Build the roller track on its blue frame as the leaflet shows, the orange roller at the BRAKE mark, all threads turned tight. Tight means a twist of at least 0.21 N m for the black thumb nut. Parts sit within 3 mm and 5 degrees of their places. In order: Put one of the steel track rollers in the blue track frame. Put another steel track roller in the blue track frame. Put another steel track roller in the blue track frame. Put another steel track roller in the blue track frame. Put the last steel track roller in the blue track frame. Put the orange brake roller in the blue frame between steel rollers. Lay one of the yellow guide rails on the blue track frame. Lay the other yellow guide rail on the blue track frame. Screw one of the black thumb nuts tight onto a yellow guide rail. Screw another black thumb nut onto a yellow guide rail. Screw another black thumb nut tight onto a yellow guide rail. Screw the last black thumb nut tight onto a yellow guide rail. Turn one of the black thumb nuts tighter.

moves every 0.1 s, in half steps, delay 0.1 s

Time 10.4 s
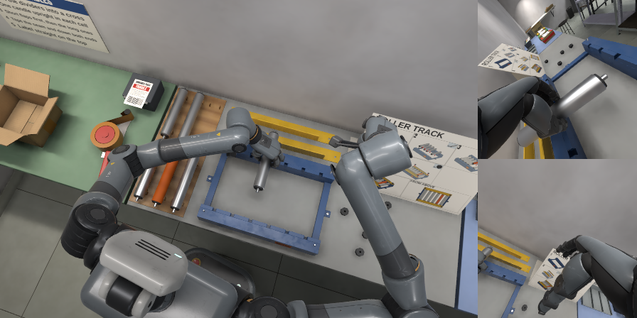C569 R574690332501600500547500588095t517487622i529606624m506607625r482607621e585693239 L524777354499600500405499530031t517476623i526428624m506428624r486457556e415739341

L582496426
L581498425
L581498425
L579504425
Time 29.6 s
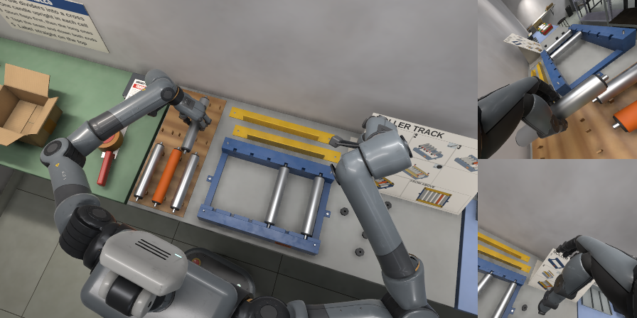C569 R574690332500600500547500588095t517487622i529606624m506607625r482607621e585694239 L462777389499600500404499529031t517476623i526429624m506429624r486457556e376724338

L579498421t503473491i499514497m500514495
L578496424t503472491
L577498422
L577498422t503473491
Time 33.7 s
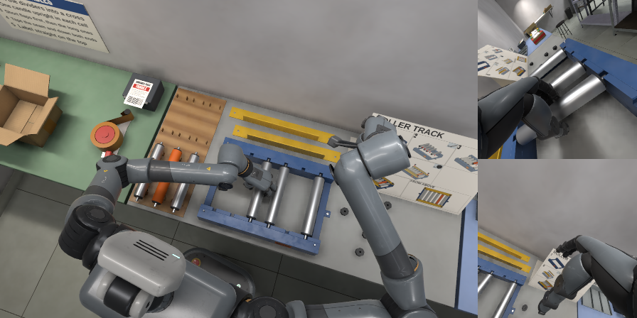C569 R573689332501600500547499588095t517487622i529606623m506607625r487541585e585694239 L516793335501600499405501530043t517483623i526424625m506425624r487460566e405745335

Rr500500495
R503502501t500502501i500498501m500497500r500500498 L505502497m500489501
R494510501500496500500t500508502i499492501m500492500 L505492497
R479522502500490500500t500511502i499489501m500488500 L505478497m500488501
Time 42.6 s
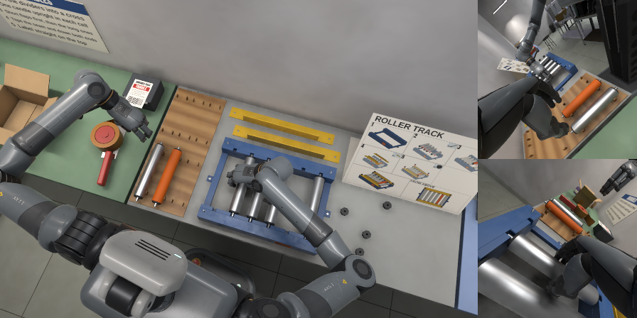C569 R503792340500600500405500530043t517518623i526577625m506577625r487541559e570731260 L415753372500600500411500546043t517483624i526424625m506424625r487460566e348703312

R502478499r500499505
R506454495r500500504
R516430488
R534418474500502500500
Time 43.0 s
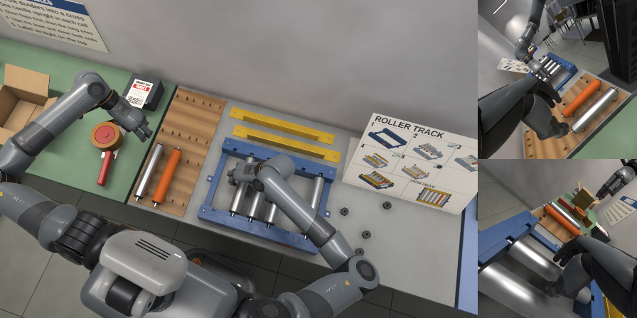C569 R504785340500600500405500530043t517517623i526577625m506577625r487540565e572729259 L415753372500600500411500546043t517483624i526424625m506424625r487460566e348703312

R551418459498506501500
R566434448498508501500r500500501
R574450441498508501500
R577462440498508501500
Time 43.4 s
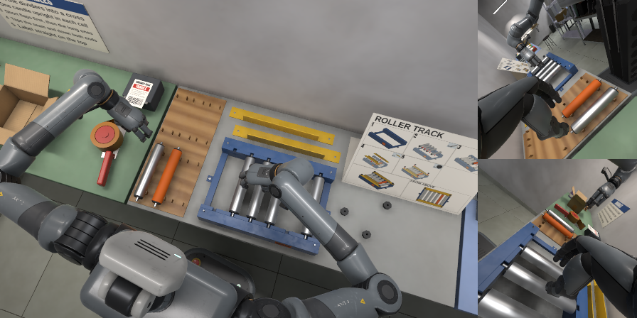C569 R515769331500600501406500534043t517517623i526577625m506577625r487540566e579720249 L415753372500600500411500546043t517483624i526424625m506424625r487460566e348703312

R577468440498508501500
R577470440500506500500
R578470441499506498500e509428418
R578470441497508499500
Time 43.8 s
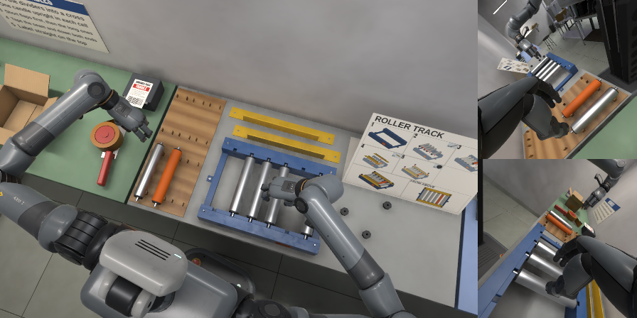C569 R532762317500600501408500539043t517517623i526577625m506577625r487540567e584708229 L415753372500600500411500546043t517483624i526424625m506424625r487460566e348703312

R576470441498508501500
R573472444498508501500
R568474449498508501500
R550480462
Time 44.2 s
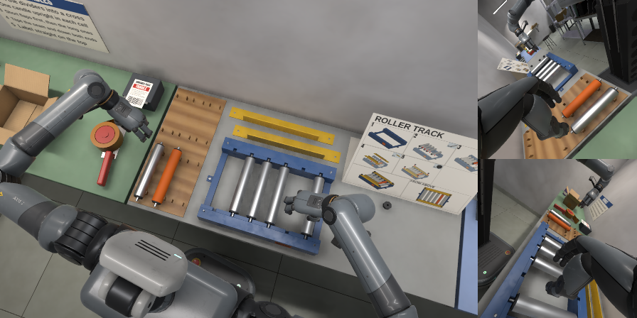C569 R547756305500600501410500544043t517517623i526577625m506577625r487540567e583691213 L415753372500600500411500546043t517483624i526424625m506424625r487460566e348703312

R533488477500502500500
R515496490
hold
R502500499
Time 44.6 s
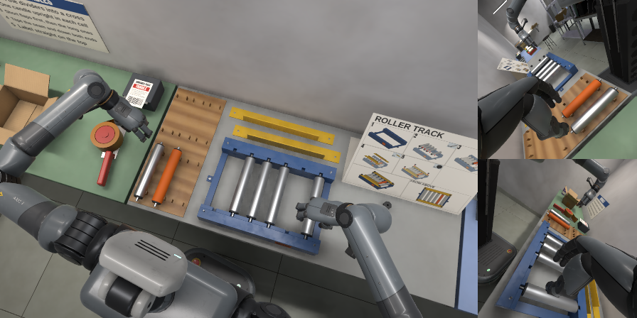C569 R553753301500600501411499546043t517517623i526577625m506577625r487540567e580681208 L415753372500600500411500546043t517483624i526424625m506424625r487460566e348703312

hold
B500500501
B496500509
B490500523
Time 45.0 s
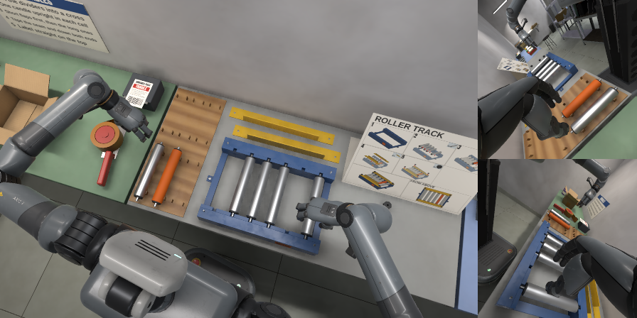C569 R553753301500600500411500545043t517517623i526577625m506577625r487540567e580681208 L415753371500600500411500546043t517483624i526424625m506424625r487460566e348703312

R497498499 B486500534
R494496496 L493498494 B488500532
B494500518
L503500503 B497500513
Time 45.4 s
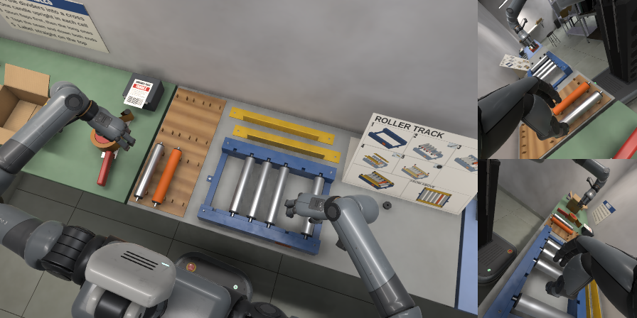C569 R545753304500600501407500538043t517517623i526577625m506577625r487540567e580681214 L401753362500600500407500538043t517483624i526424625m506424625r487460566e340703299

B495500524
B492500543
L494500496 B490499555
R490494495 L489500493 B490499552
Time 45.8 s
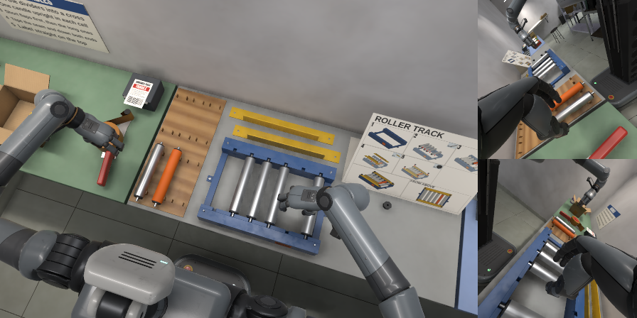C569 R539754311499600500404499530043t517517623i526577625m506577625r487540567e580681221 L391753357500600500405500530043t517483624i526424625m506424625r487460566e335703289

R494498500499500498500 B492500538
R502502502 B497500516
R511504502 L511498506
hold
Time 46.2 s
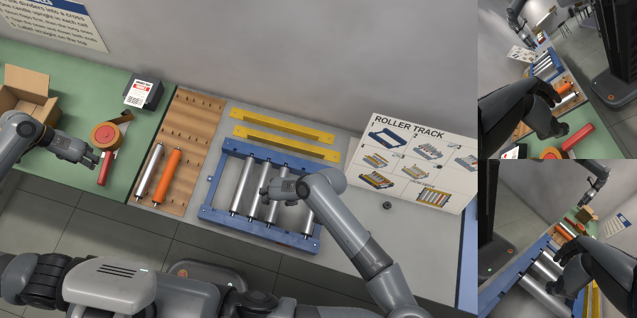C569 R529753315500600500402500520043t517517623i526577625m506577625r487540567e580682234 L377753346501600500402500520043t517483624i526424625m506424625r487460566e328703271

hold
hold
hold
hold
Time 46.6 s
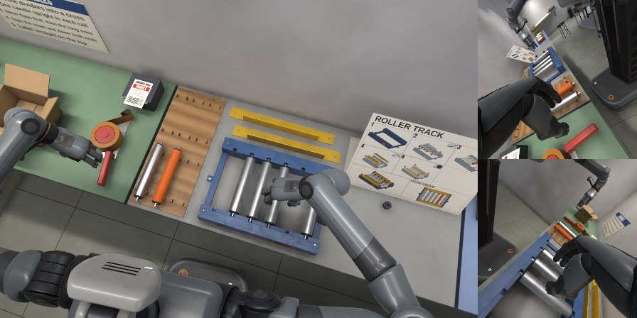C569 R530753315500600500402500521043t517517623i526577625m506577625r487540567e580681233 L378753348500600500402500521043t517483624i526424625m506424625r487460566e329703273

hold
R489504506t500498500i500502500m500502500
R467508510
R439516520
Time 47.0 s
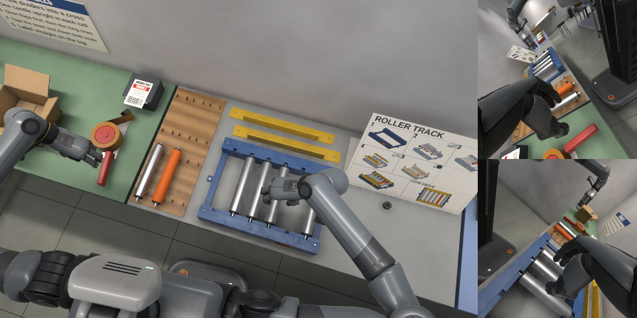C569 R529754316500600500402500521045t517516623i526578625m506578625r487540567e580682233 L378753348500600500402500521043t517483624i526424625m506424625r487460566e329703273

R418522528500502500500
R407526534
R401526536500502500500
R399526536
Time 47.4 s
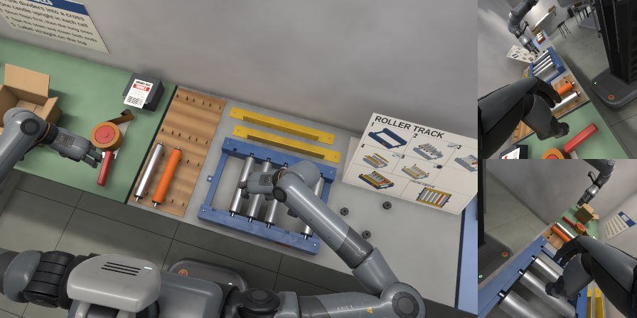C569 R511759322500600499402500522047t517515623i526579625m506579625r487540567e581698243 L378753348500600500402500521043t517483624i526424625m506424625r487460566e329703273

R397528536502504500500
R397528536e465560582 L500500500
R399528536
R401528535502502502500
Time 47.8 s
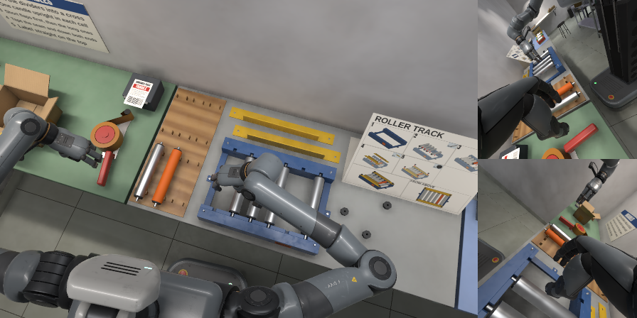C569 R489765330501600499403501524047t517515623i526579625m506579625r487540567e576713261 L378753348500600500402500521043t517483624i526424625m506424625r487460566e329703273

R401528535500504502500
R401528535
R399530536502502500500
R401530535502502500500
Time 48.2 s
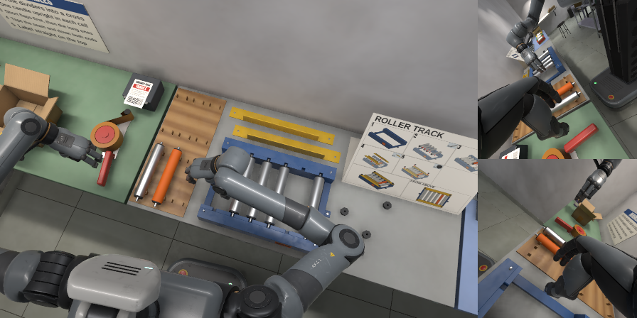C569 R468771338500600499403500526047t517515623i526579625m506579625r487540567e563724278 L378753348500600500402500521043t517483624i526424625m506424625r487460566e329703273

R401528535502504500500
R401528537
R401530537
R401530537502502502500
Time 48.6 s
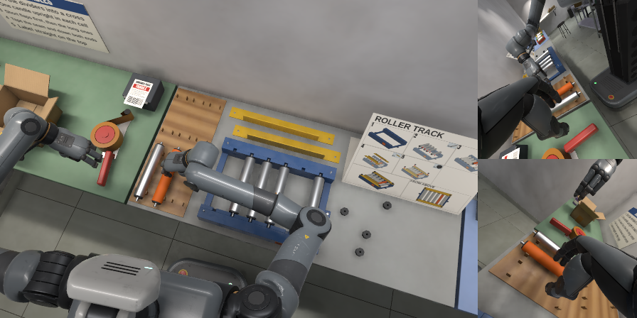C569 R446777346501600499404501527047t517515623i526579625m506579625r487540567e546730291 L378753348500600500402500521043t517483624i526424625m506424625r487460566e329703273

R401528537502504502500
R405528537
R413526533500502500500
R436520525500502500500
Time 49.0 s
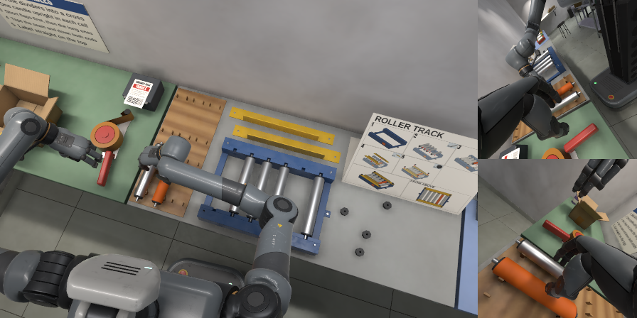C569 R425783354500600499404500529047t517515623i526579625m506579625r487540567e525733299 L378753348500600500402500521043t517483624i526424625m506424625r487460566e329703273

R460512516502502502500
R483506509502502502500
R499502504
hold
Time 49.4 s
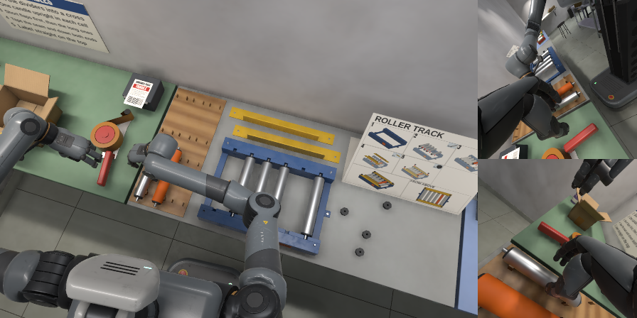C569 R417785357500600500405500530047t517515623i526579625m506579625r487540567e514732301 L378753348500600500402500521043t517483624i526424625m506424625r487460566e329703273

hold
hold
R500510500
R500520498
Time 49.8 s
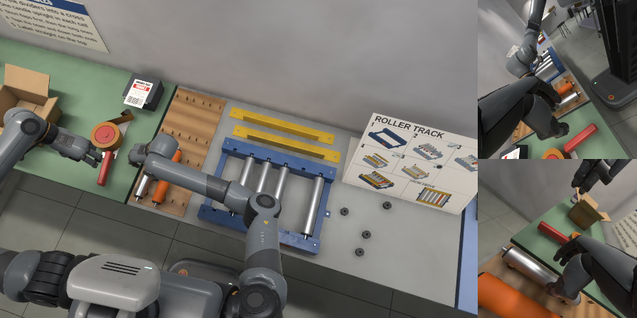C569 R417785357500600500405500530047t517515623i526579625m506579625r487540567e514732301 L378753348500600500402500521043t517483624i526424625m506424625r487460566e329703273

R500532498
R500542498t500503500i500497500m500497500
R502544498t500509500i499492500m500491500
R500538498t500503500i500499500m500498500e495506495
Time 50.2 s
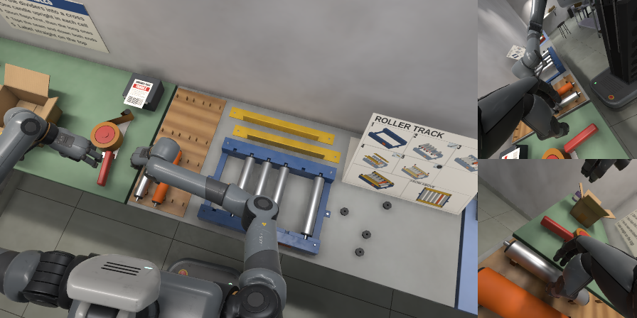C569 R417793357500600500405500530044t517516623i526577625m506577625r487540567e513735300 L378753348500600500402500521043t517483624i526424625m506424625r487460566e329703273

R500528500t501514498i500494499m500494498r500501498
R500516500t500502500i500499500m500499500r500501500
Rt500499500i500499500m500499500
Rt501510498i500494499m500494499r500500499
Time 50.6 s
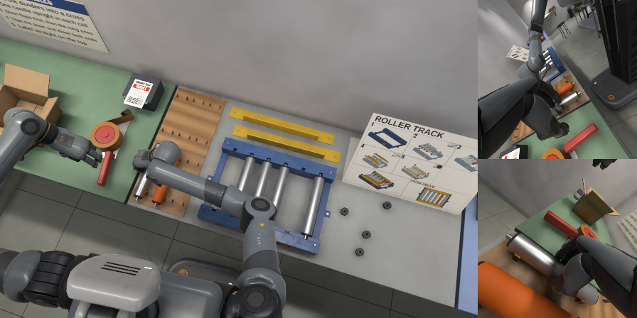C569 R417798357500600500405500530034t517522623i526573625m506573624r487541566e512736299 L378753348500600500402500521043t517483624i526424625m506424625r487460566e329703273

R500502500t502524493i499488497m500488496r500500497
Rt503531489i499485496m500485494
Rt503530490m500486495r500500497
R502498500t503530490i499484497m500484495r500500497
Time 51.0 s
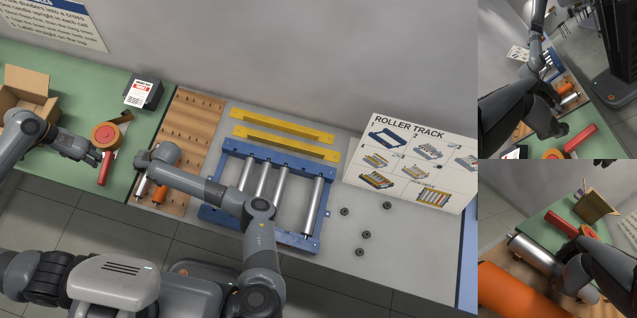C569 R417798357500600500405500530030t517525623i526572624m506572624r487541564e512736299 L378753348500600500402500521043t517483624i526424625m506424625r487460566e329703273

R502496500i499484496
R500486500r500500497
R502472500
R508444498t503528491i499485497m500485495r500501497
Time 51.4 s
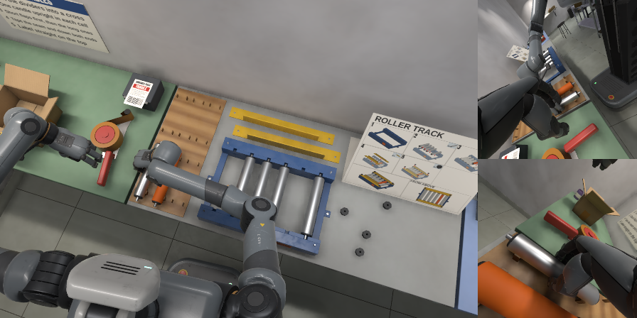C569 R417797357500600500405500530030t516525623i526571624m506571624r487541560e512736299 L378753348500600500402500521043t517483624i526424625m506424625r487460566e329703273

R520426498t503527491i499486497m500486495
R544418494t503526492i499487497r500501498
R571428488t503524493m500487496r500501498
R593452486t503523493i499488497m500488496
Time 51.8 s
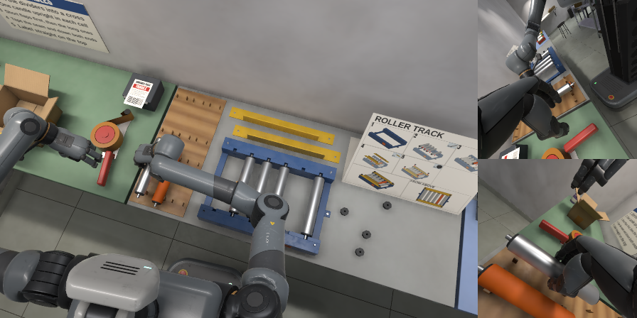C569 R424782356500600501405500530030t516524623i526571625m506571624r487542558e520732301 L378753348500600500402500521043t517483624i526424625m506424625r487460566e329703273

R605476484i499489497
R609490483t503522494m500489496
R609496483
R609500483m500488496
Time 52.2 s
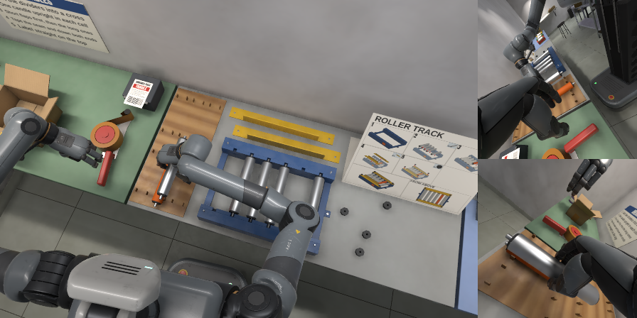C569 R446777352500600501405500530030t517524623i526571624m506571624r486543556e539731295 L378753348500600500402500521043t517483624i526424625m506424625r487460566e329703273

R607502483t503524493i499488497e576482453
R607502483498500500500t503525492e572478449
R607506483t503526492i499487497m500487496e567480444
R603518484t503527492e556484444
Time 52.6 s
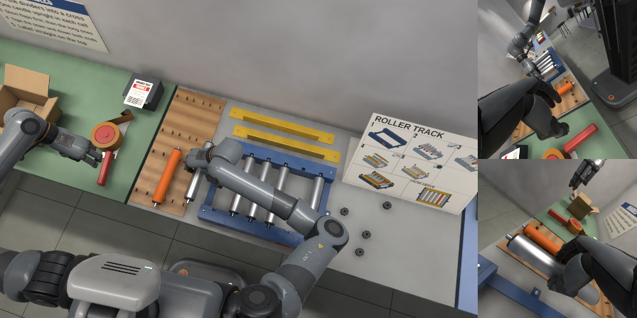C569 R469778349500600500405500530030t517524623i526571624m506571624r486543556e556728284 L378753348500600500402500521043t517483624i526424625m506424625r487460566e329703273

R593526486t503528491i499486497m500486495e545486448
R569524489
R540516494t503526492i499487497
R518508497t503525492m500487496
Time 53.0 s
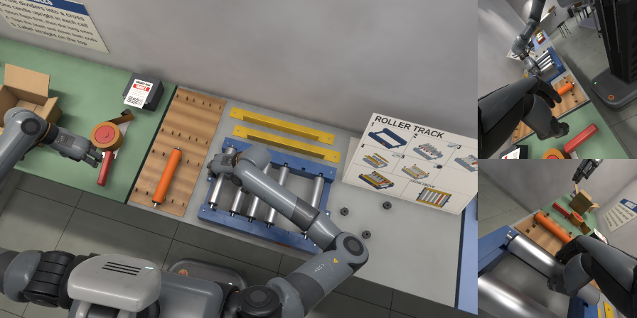C569 R486783346499600500405499530030t517524623i526571625m506571624r486543556e565725273 L378753348500600500402500521043t517483624i526424625m506424625r487460566e329703273

Rt503524493i499488497m500488496
hold
Rt503523493
R500500500i499489497m500489496
R500502500
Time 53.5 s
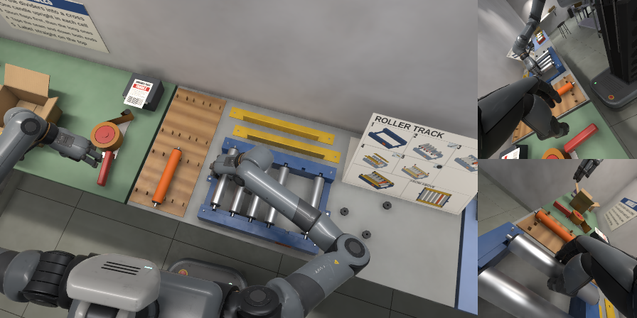C569 R487783346500600500405500530030t517524623i526571625m506571624r486543556e566725272 L378753348500600500402500521043t517483624i526424625m506424625r487460566e329703273

R500506500
R500514498
R500518498
R502518498t503525493i499488497m500488496
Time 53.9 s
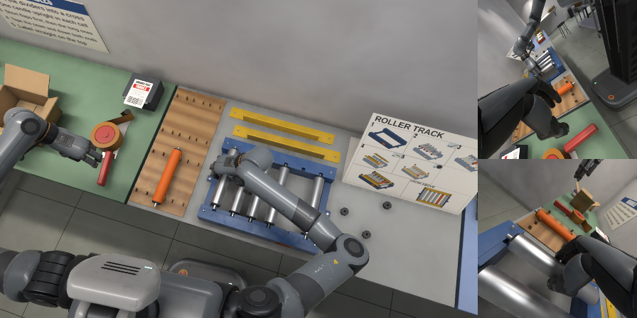C569 R487785346500600500405500530030t517524623i526571624m506571624r486543556e566726272 L378753348500600500402500521043t517483624i526424625m506424625r487460566e329703273

R502518500
R500520500
R500520500t502519495i499491498m500491497
R500516498t501506498i500497499m500497499
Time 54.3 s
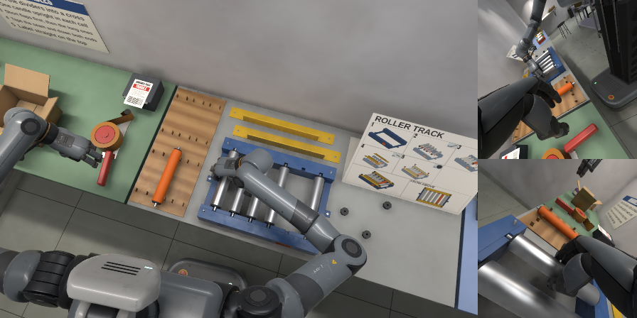C569 R488790346500600500405500530030t517524623i526571624m506571624r486543556e565728272 L378753348500600500402500521043t517483624i526424625m506424625r487460566e329703273

R502510500t500499500i500501500m500501500
Rt500499500i500501500m500501500
Rt500498500i500502500m500502500
Rt500498500i500502500m500502500
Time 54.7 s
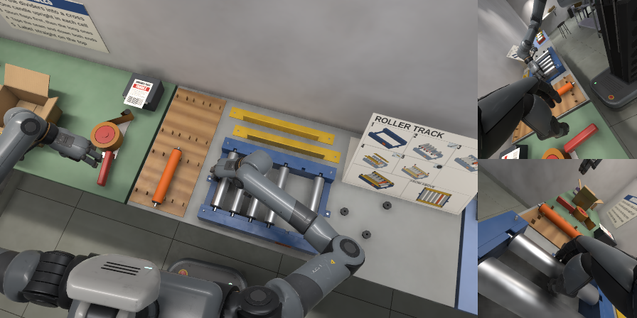C569 R488792346500600500405500530034t517522623i526573624m506573625r486543556e564729271 L378753348500600500402500521043t517483624i526424625m506424625r487460566e329703273

Rt500494500i500504500m500504500r500499502
R500500498t500495500r500499505
Ri500501500m500501500r500499505
Rt500497500i500501500m500501500r500499505
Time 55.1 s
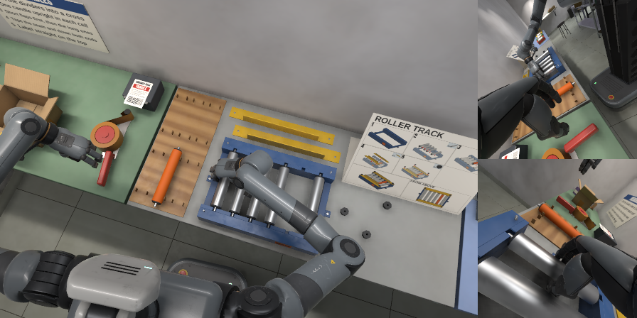C569 R488792346500600500405500530041t517518623i526577624m506577625r487542558e564729271 L378753348500600500402500521043t517483624i526424625m506424625r487460566e329703273

R500490500t500496500i500501500m500501500r500499505
R498476500r500499505
R480454502m500501500
R454436505t500500501
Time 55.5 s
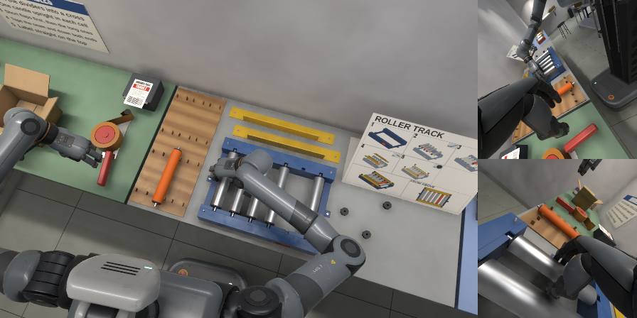C569 R487790346500600500405500530046t517515623i526578624m506578625r487540565e565728272 L378753348500600500402500521043t517483624i526424625m506424625r487460566e329703273

R424438509
R404456510t500501500
R392478511 L498500500
R390492511
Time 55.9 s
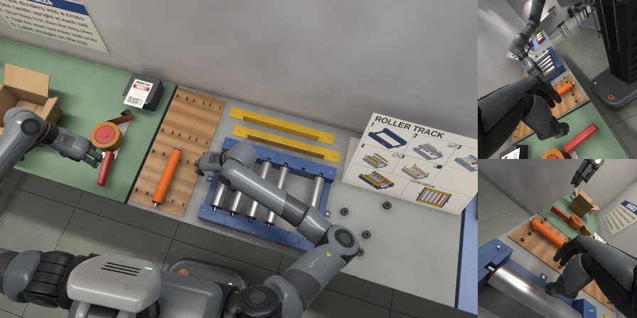C569 R473778347500600500405500530046t517515624i526578624m506578625r487540567e560728280 L378753348500600500402500521043t517483624i526424625m506424625r487460566e329703273

R392502511
R392508511e426512551
R398522510
R410534509
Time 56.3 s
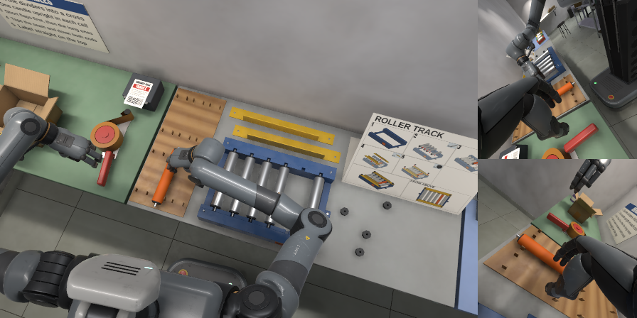C569 R449778350500600499405500530046t517515623i526578624m506578625r487540567e544731291 L378753348500600500402500521043t517483624i526424625m506424625r487460566e329703273

R434532507
R462522503 L502500500
R486514501
hold
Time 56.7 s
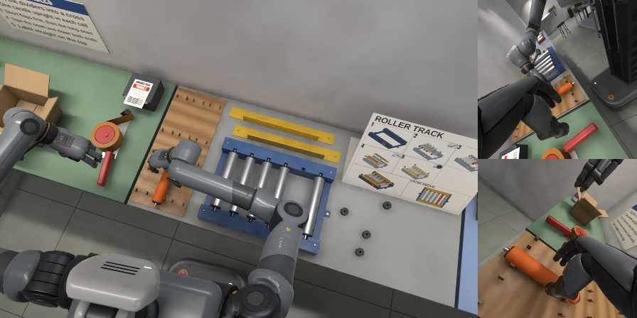C569 R434784351500600499405500530046t517515623i526578624m506578625r487540567e532734296 L378753348500600500402500521043t517483624i526424625m506424625r487460566e329703273

hold
hold
R500500500
hold
R500502500
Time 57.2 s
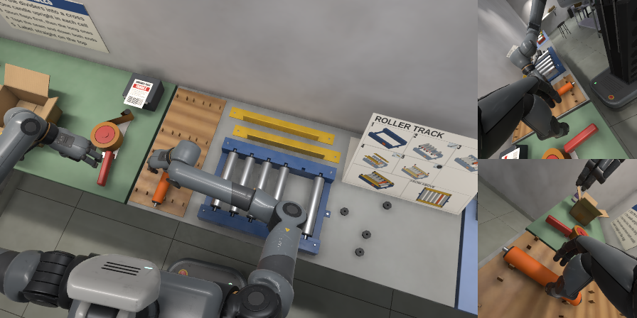C569 R434785351500600500405500530046t517515623i526578624m506578625r487540567e532734296 L378753348500600500402500521043t517483624i526424625m506424625r487460566e329703273

R500506500
R498514500
R498528498
R498542498t500501500i500499500m500498500
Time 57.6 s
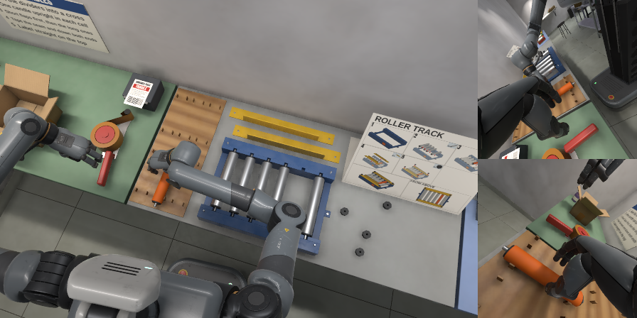C569 R434788351500600500405500530046t517515623i526578624m506578625r487540567e531735296 L378753348500600500402500521043t517483624i526424625m506424625r487460566e329703273

R498544498t500507500i499493500m500492500
R500540500t500505500i500495500m500495500
R500528500t501511499i500495500m500495499r500500499
R500518500t500501500m500497500r500500501
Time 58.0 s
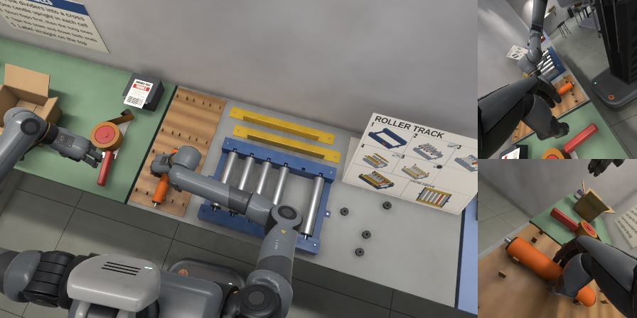C569 R434796351500600500405500530036t517520623i526573625m506573625r487540567e529738294 L378753348500600500402500521043t517483624i526424625m506424625r487460566e329703273

R500510500t500498500i500496500m500495500
Rt500505500i500498500m500498500r500500501
Rt502519496i499492498m500493497r500500497 L498500500
Rt503532491i499488497m500488495
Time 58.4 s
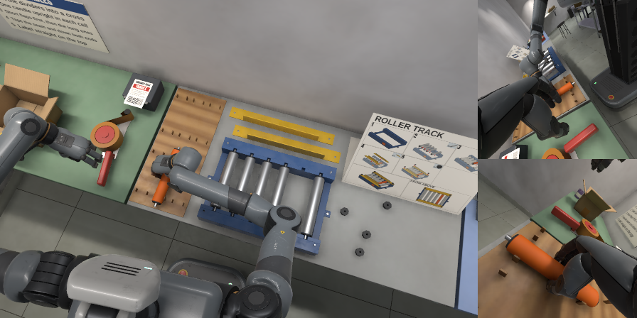C569 R433798351500600500405500530033t517520624i526571625m506570625r487540567e528739294 L378753348500600500402500521043t517483624i526424625m506424625r487460566e329703273

Rt503533489i499486496m500486495r500500497
R502488500t503533489i499483496m500484495r500500497 L502500500
R502472500r500500497
R504442499t504531489m500484494r500500497
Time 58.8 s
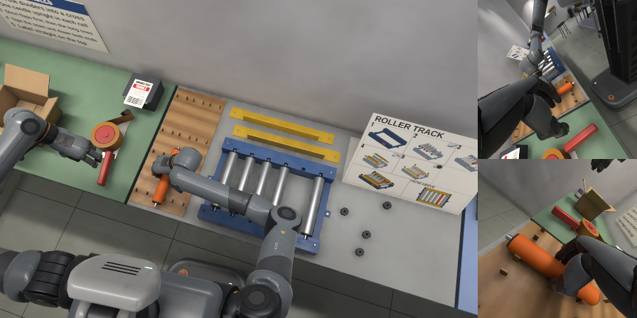C569 R434797351500600500405500530030t516524623i526570625m506570624r487540563e529739294 L378753348500600500402500521043t517483624i526424625m506424625r487460566e329703273

R512420498t504529491i499485496m500485495r500500497
R532414498t504525493i499487497m500487496
R556426493t503522494i499489497m500489496r500501497
R580452493t503519495i499490498m500490497
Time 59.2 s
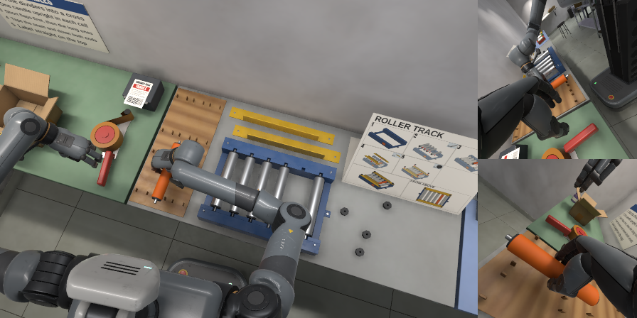C569 R439782351500600500405500530030t517523623i526570625m506570625r487540559e534734295 L378753348500600500402500521043t517483624i526424625m506424625r487460566e329703273

R600476489t502517496i499491498m500491497r500501498
R612492489t502516496r500501499
R614496488t502517496r500501499e576476451
R614498488t502519495r500501499e573470447
